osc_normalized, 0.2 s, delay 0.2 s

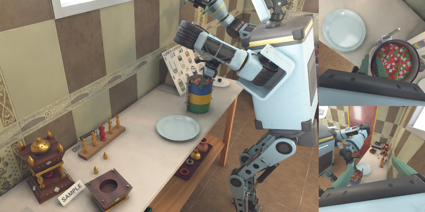R 529 -108 546, -21 94 -27, 87 31 40, 110. L 357 116 192, 32 14 -94, 41 -91 1, 17. Base. Camera -143 1324 846, 46 -72 -52, -84 -54 0

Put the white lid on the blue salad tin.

[0.000, 0.000, 0.000, 0.000, 0.000, 0.000, -1.00, 0.000, 0.002, 0.022, 0.000, 0.000, 0.000, 0.56, 0.000, 0.000, 0.000]
